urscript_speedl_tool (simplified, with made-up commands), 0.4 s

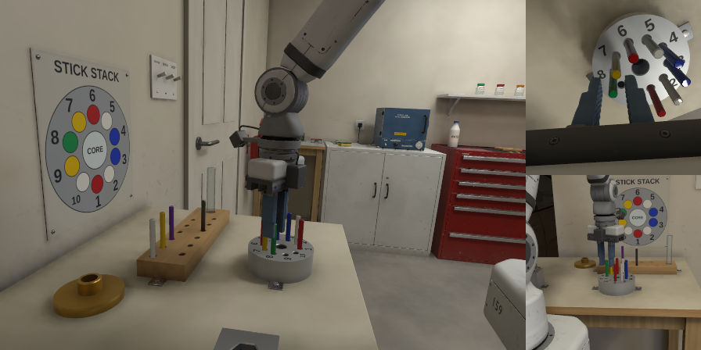R 29 196 518, 0 100 0, 53 0 85, 24. Camera 283, 1 20 98, 100 -5 0

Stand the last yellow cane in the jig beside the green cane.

speedl(in_tool([0.047, -0.021, -0.094, 0.00, 0.00, -0.18]), a=5)
rq_move(200)
